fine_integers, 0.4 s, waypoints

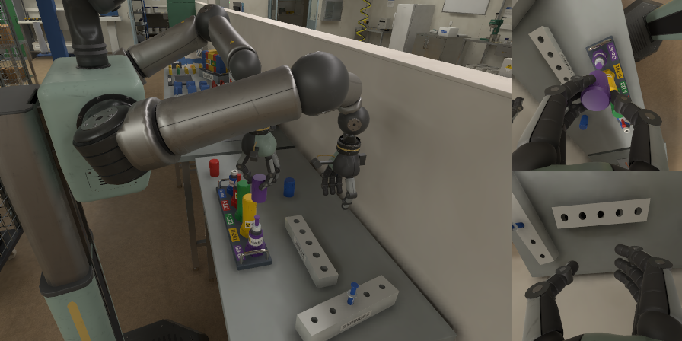R 618 -206 220, 0 0 -100, 17 98 0, 55, tips 0 -37 145, 23 35 146, 0 35 147, -23 35 147. L 408 -109 272, 3 -2 -100, -80 61 -4, 36, tips 0 27 144, 23 -11 147, 0 -27 146, -23 -16 147. Base. Camera 84 -775 721, 37 79 -49, 91 -41 2
61828,-20568,22017,-2726,-31267,-66,5498,0,-3739,14469,2303,3506,14614,0,3529,14671,-2303,3495,14662,40831,-10940,27151,-13847,27947,-444,3639,0,2661,14427,2303,-1056,14746,0,-2748,14635,-2303,-1637,14660,0,0,0

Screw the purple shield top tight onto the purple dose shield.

61853,-20456,21992,-2722,-31265,-46,5458,0,-3718,14462,2303,3567,14605,0,3492,14666,-2303,3511,14688,40606,-11981,22465,-14486,27608,-461,2152,0,-289,13177,2303,644,13946,0,-1048,14135,-2303,-25,14015,-4,-8,-1
